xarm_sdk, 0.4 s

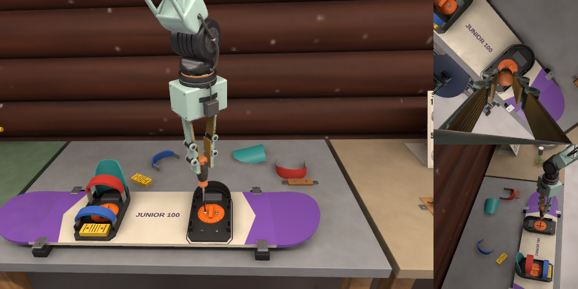R 616 -284 242, 5 2 -100, 64 -77 2, 32. Camera -93 -367 717, 86 5 -51, 4 -100 -3
arm.set_servo_cartesian([616.0, -283.9, 241.9, 179.1, -3.0, 39.5])
arm.set_gripper_position(153)

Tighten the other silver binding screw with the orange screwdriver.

arm.set_servo_cartesian([615.7, -282.0, 240.8, 179.2, -3.0, 4.0])
arm.set_gripper_position(82)
